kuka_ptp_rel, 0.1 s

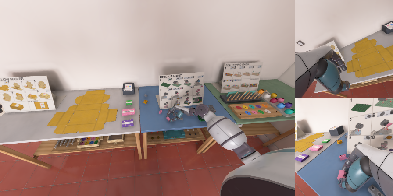R joints 9 42 4 99 87 -53 1, 573 -358 24, -4 70 -71, 100 5 0, 13, tips 21 33 153, 23 80 155, 9 54 82. L joints 119 90 -92 121 75 -66 34, 589 478 393, 1 0 -100, -100 0 -1, 36, tips 21 -30 154, 30 -86 154, 5 -87 154. Torso joints 514. Base. Camera 169 -27 711, 69 -23 -69, -32 -95 0

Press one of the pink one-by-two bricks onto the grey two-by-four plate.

R: PTP_REL {A1 0.08, A2 0.70, A3 -0.39, A4 0.87, A5 -1.50, A6 0.03, A7 0.32}
R: GRIP(0.0)
